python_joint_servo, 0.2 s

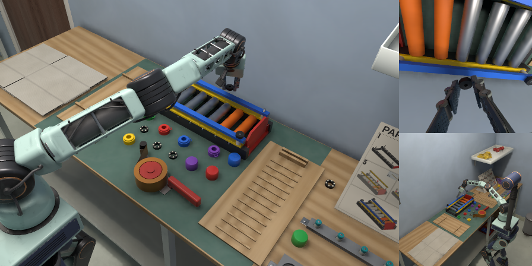R joints 29 71 56 44 -41 57 -25, 810 -81 144, 40 20 -89, -45 90 0, 28. Torso joints 371. Base. Camera -101 -617 924, 57 42 -70, 61 -79 2
arm.servo_j([0.511, 1.247, 0.969, 0.760, -0.720, 1.001, -0.431])
arm.gripper.move(0.028)
torso.move(0.371)
base.move(0.000, 0.000, 0.000)

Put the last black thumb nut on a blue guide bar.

arm.servo_j([0.513, 1.245, 0.970, 0.763, -0.719, 1.000, -0.430])
arm.gripper.move(0.000)
base.move(0.000, -0.030, 0.002)
